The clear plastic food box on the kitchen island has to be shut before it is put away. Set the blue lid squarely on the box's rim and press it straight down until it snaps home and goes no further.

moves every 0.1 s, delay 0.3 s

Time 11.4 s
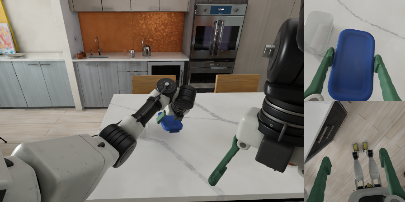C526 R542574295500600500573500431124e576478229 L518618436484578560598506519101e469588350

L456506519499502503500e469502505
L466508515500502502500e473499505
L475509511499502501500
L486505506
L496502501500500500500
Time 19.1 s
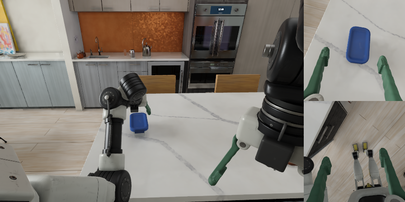C526 R542573295500600500573500431124e576477229 L478602425493576564599500511124e467613332

hold
hold
hold
hold
hold
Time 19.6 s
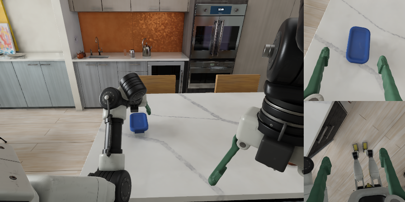C526 R542573295500600500573500431124e576477229 L478602425493576564599500511124e467613332

done
